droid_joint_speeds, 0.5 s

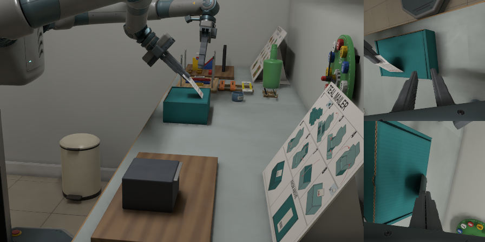R joints 111 -9 -115 100 -119 80 -148, 644 142 997, 74 -7 -67, 67 -6 74, 0. L joints 91 44 -84 63 -65 93 17, 704 316 1012, -12 -45 -88, 5 89 -46, 30. Torso joints 684. Base. Camera 641 -1500 1332, -1 95 -30, 100 1 3

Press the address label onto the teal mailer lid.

[-0.09, -0.08, -0.07, 0.08, -0.09, 0.06, 0.19, 1.00, -0.05, -0.30, -0.04, 0.16, 0.01, -0.17, 0.44, 0.77, 0.000, 0.000, 0.000, 0.000]
